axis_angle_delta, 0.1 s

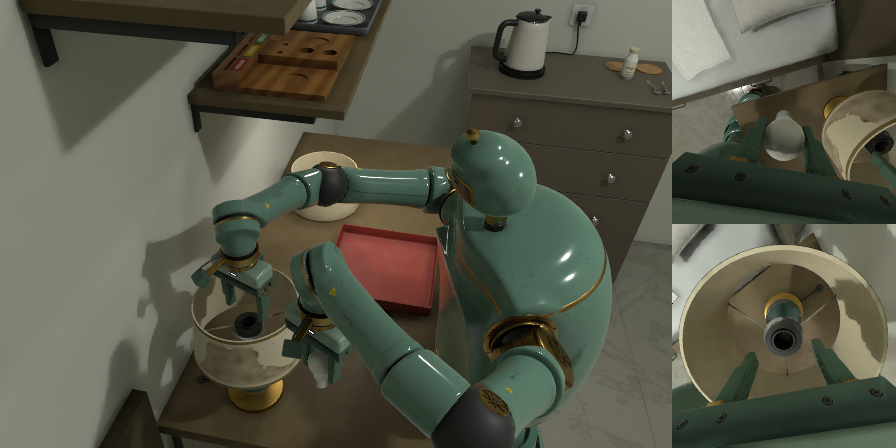R 566 9 268, 0 0 -100, 81 -59 0, 70. L 427 203 325, 0 0 -100, 72 -69 0, 43. Base. Camera 450 787 1083, -6 -78 -62, -100 6 1

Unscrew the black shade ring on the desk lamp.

right position: 0.0 0.0 -3.0; rotation: 0.31 0.00 -0.95 1.6
left position: 0.0 0.0 0.0; gripper: 3.6
base: 0.0 0.0 0.0
